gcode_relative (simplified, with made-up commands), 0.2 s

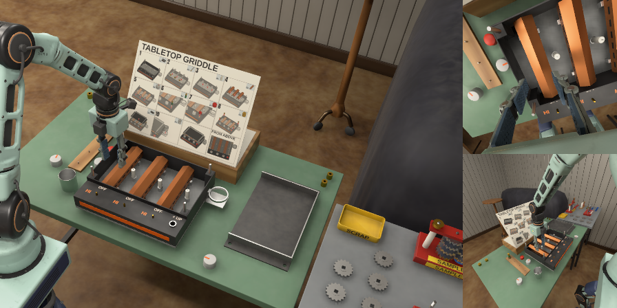R 462 -14 128, 0 0 -100, -15 -99 0, 51. Base. Camera -466 -659 1241, 69 20 -70, 35 -93 8

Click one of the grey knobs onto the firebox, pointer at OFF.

G91 G1 X10.2 Y16.2 Z5.8 A-0.5 B-0.2 C-11.5 S58.3
